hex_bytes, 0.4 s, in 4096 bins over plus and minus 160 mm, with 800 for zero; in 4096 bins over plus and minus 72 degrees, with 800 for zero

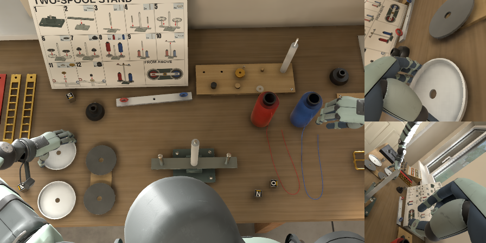R 305 863 312, -42 90 7, -89 -43 17, 7, tips 13 25 104, 13 53 106, 6 36 62, -9 33 55. L -372 1167 336, 3 100 2, -75 4 -66, 81, tips 13 18 99, 18 -96 100, 3 -95 103, -11 -90 102. Base. Camera 1935, -1 94 35, 100 1 0

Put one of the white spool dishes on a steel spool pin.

800800800800800800E7680080080080080080080080080080080080081673F6537FE8007F80007F37FF802800800800800800800800800800800800800
